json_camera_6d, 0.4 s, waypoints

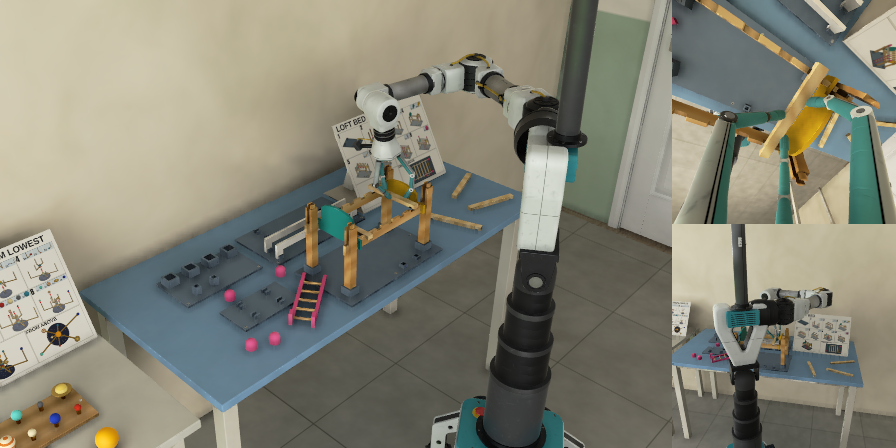R 158 -83 2280, 12 78 61, 68 -51 52, 47, tips 0 -4 196, 37 22 200, -37 22 200. Base. Camera 1296, 0 -85 -52
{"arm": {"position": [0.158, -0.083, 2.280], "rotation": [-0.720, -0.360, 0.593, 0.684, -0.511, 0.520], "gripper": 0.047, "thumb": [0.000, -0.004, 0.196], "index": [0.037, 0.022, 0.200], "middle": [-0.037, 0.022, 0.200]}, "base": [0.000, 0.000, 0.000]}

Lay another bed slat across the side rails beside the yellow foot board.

{"arm": {"position": [0.158, -0.073, 2.285], "rotation": [-0.720, -0.365, 0.590, 0.685, -0.514, 0.517], "gripper": 0.032, "thumb": [0.000, 0.005, 0.192], "index": [0.032, 0.014, 0.199], "middle": [-0.033, 0.014, 0.199]}, "base": [0.000, 0.000, 0.000]}
